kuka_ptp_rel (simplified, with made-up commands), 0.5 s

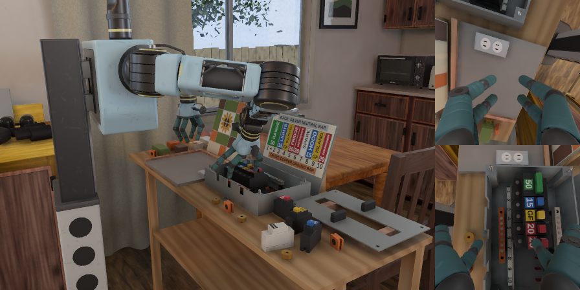R joints 85 38 -109 109 -91 46 -119, 402 -18 95, -1 44 -90, 99 11 4, 112, tips 19 -92 115, 19 92 115, -19 51 133, -19 -51 131. L joints 77 79 -91 138 -102 83 -98, 325 254 146, 0 0 -100, -93 -37 0, 35, tips 19 25 131, 19 -26 131, -19 -25 131, -19 25 131. Torso joints 747. Base. Camera -147 -1078 497, 39 88 -26, 91 -41 -2

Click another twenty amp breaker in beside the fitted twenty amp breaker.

R: PTP_REL {A1 0.45, A2 0.53, A3 0.53, A4 1.02, A5 -0.10, A6 0.65, A7 0.63}
R: SET_middle({middle_x 0.0, middle_y 5.4, middle_z -3.7})
L: PTP_REL {A1 -0.08, A2 0.25, A3 -0.07, A4 0.36, A5 -0.22, A6 -0.11, A7 0.13}
L: GRIP(34.9)
